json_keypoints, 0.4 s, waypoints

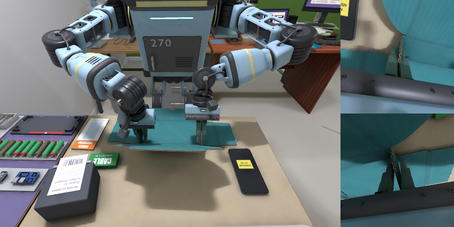R 502 -100 840, -20 1 -98, -1 -100 -1, 15. L 517 109 841, 45 0 -89, -1 -100 0, 2. Base. Camera 949 25 1293, -79 -4 -62, -4 100 -1
{"right": {"points": [525.6, -100.9, 957.4, 501.9, -82.1, 840.0, 501.5, -117.0, 839.7]}, "left": {"points": [463.3, 109.5, 948.7, 516.8, 98.1, 841.3, 517.0, 120.5, 841.4]}, "base": [0.0, 0.0, 0.000]}

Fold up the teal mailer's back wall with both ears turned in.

{"right": {"points": [522.0, -100.9, 956.8, 497.4, -89.3, 839.5, 497.2, -109.8, 839.3]}, "left": {"points": [452.2, 108.5, 943.7, 514.0, 98.3, 840.9, 514.2, 118.3, 841.0]}, "base": [-0.1, 0.0, 0.000]}
